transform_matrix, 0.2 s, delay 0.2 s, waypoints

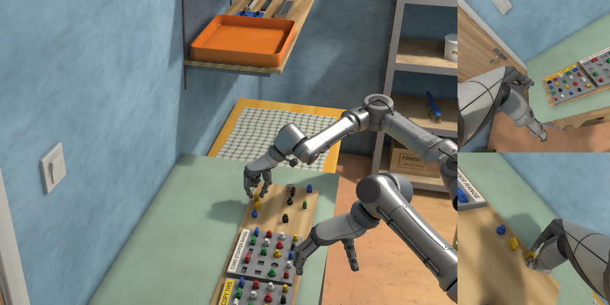R 687 -385 35, 0 -1 -100, 99 11 0, 7, tips 16 35 134, 17 69 135, 6 47 80, -11 44 71. L 549 245 279, 0 0 -100, -100 0 0, 104, tips 9 10 133, 25 -112 135, 6 -113 135, -11 -113 131. Base. Camera 751 1284 1164, 2 -86 -50, -100 -2 1
right matrix: -0.107 0.994 0.000 0.687 0.994 0.107 -0.007 -0.385 -0.007 -0.001 -1.000 0.035; gripper: 0.007; thumb: 0.016 0.035 0.134; index: 0.017 0.069 0.135; middle: 0.006 0.047 0.080; ring: -0.011 0.044 0.071
left matrix: 0.000 -1.000 -0.002 0.549 -1.000 0.000 0.001 0.245 -0.001 0.002 -1.000 0.279; gripper: 0.104; thumb: 0.009 0.010 0.133; index: 0.025 -0.112 0.135; middle: 0.006 -0.113 0.135; ring: -0.011 -0.113 0.131
base: 0.000 0.000 0.000

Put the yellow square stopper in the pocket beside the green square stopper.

right matrix: -0.107 0.994 0.001 0.688 0.994 0.107 -0.006 -0.385 -0.006 0.000 -1.000 0.061; gripper: 0.000; thumb: 0.017 0.046 0.131; index: 0.018 0.058 0.132; middle: 0.006 0.047 0.077; ring: -0.011 0.044 0.069
left matrix: 0.000 -1.000 -0.001 0.549 -1.000 0.000 0.001 0.245 -0.001 0.001 -1.000 0.279
